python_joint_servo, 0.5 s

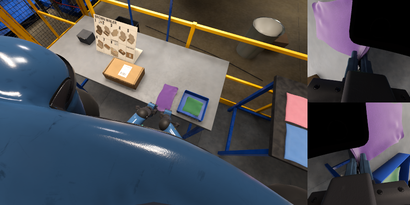R joints -54 -6 83 -35 -52 -23, 400 58 21, 64 12 -76, 77 1 64, 9. L joints -11 -24 98 0 -34 -82, 400 156 21, 64 -12 -76, -77 1 -64, 9. Torso joints 774. Base. Camera 83 25 896, 36 17 -92, 42 -91 0
right.servo_j([-0.945, -0.098, 1.457, -0.604, -0.900, -0.406])
right.gripper.move(0.009)
left.servo_j([-0.185, -0.421, 1.719, 0.002, -0.592, -1.438])
left.gripper.move(0.009)
torso.move(0.774)
base.move(0.000, 0.000, 0.000)

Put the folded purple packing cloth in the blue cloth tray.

right.servo_j([-0.957, -0.100, 1.440, -0.617, -0.892, -0.379])
right.gripper.move(0.004)
left.servo_j([-0.190, -0.428, 1.707, -0.004, -0.575, -1.429])
left.gripper.move(0.000)
